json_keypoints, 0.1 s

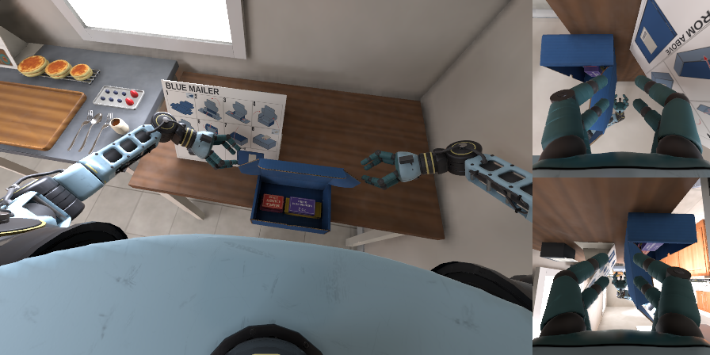R 421 -286 943, 4 78 -62, -100 2 -3, 31, tips 19 -24 131, 19 23 131, -19 26 131, -19 -26 131. L 438 154 932, -1 -82 -58, 100 -3 3, 34, tips 19 25 131, 19 -25 131, -19 -25 131, -19 25 131. Base. Head 6 66. Camera 114 5 1520, 40 4 -91, 11 -99 0
{"right": {"points": [416.7, -380.6, 1017.5, 446.5, -287.0, 944.0, 395.9, -285.8, 942.5], "thumb": [18.9, -23.7, 130.9], "index": [18.6, 23.0, 130.6], "middle": [-18.6, 25.8, 131.1], "ring": [-18.6, -25.8, 131.2]}, "left": {"points": [438.9, 252.4, 1001.6, 465.2, 153.7, 933.1, 411.2, 155.1, 931.7], "thumb": [18.8, 24.9, 131.3], "index": [18.6, -25.3, 131.2], "middle": [-18.6, -25.4, 131.3], "ring": [-18.6, 25.2, 131.2]}, "base": [0.0, 0.0, 0.000], "head": [0.106, 1.150]}

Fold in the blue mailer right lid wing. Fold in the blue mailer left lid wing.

{"right": {"points": [381.6, -355.4, 1074.6, 411.6, -301.7, 968.9, 364.7, -295.3, 969.4], "thumb": [18.9, -22.7, 131.0], "index": [18.6, 21.3, 130.7], "middle": [-18.6, 23.8, 131.1], "ring": [-18.6, -23.8, 131.2]}, "left": {"points": [408.0, 232.6, 1042.8, 431.2, 167.0, 942.4, 385.2, 163.5, 944.6], "thumb": [18.8, 21.9, 130.3], "index": [18.6, -20.3, 130.2], "middle": [-18.6, -20.4, 130.3], "ring": [-18.6, 20.2, 130.2]}, "base": [0.1, 0.0, 0.000]}
